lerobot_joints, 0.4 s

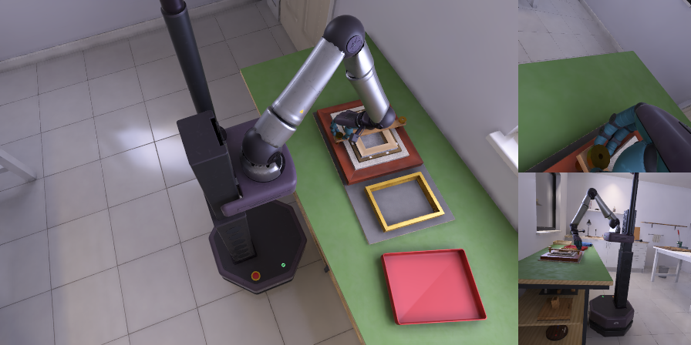R joints -18 49 -23 107 -122 -64 20, 414 94 920, 1 0 -100, -43 90 0, 21, tips 13 28 124, 24 65 125, 6 63 125, -10 43 56, -22 42 51. Torso joints 782. Base. Camera -82 -456 1989, 12 43 -90, 94 -35 -4
{"j1.pos": -17.9, "j2.pos": 48.9, "j3.pos": -22.8, "j4.pos": 106.9, "j5.pos": -121.5, "j6.pos": -64.1, "j7.pos": 19.6, "grip.pos": 22, "thumb_x.pos": 13.4, "thumb_y.pos": 28.0, "thumb_z.pos": 124.4, "index_x.pos": 24.1, "index_y.pos": 65.2, "index_z.pos": 125.0, "middle_x.pos": 6.0, "middle_y.pos": 63.5, "middle_z.pos": 124.8, "ring_x.pos": -10.1, "ring_y.pos": 43.4, "ring_z.pos": 55.8, "little_x.pos": -21.9, "little_y.pos": 42.0, "little_z.pos": 51.0, "t1.pos": 781.8, "forward.pos": 0.0, "left.pos": 0.0, "turn_left.pos": 0.0}

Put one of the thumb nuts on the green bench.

{"j1.pos": -19.8, "j2.pos": 51.1, "j3.pos": -22.7, "j4.pos": 101.1, "j5.pos": -131.9, "j6.pos": -69.5, "j7.pos": 14.6, "grip.pos": 7, "thumb_x.pos": 18.8, "thumb_y.pos": 48.2, "thumb_z.pos": 118.3, "index_x.pos": 22.6, "index_y.pos": 55.9, "index_z.pos": 122.3, "middle_x.pos": 6.1, "middle_y.pos": 57.8, "middle_z.pos": 122.6, "ring_x.pos": -10.2, "ring_y.pos": 43.7, "ring_z.pos": 55.6, "little_x.pos": -21.3, "little_y.pos": 41.2, "little_z.pos": 51.3, "t1.pos": 781.9, "forward.pos": -0.1, "left.pos": -0.1, "turn_left.pos": 0.0}
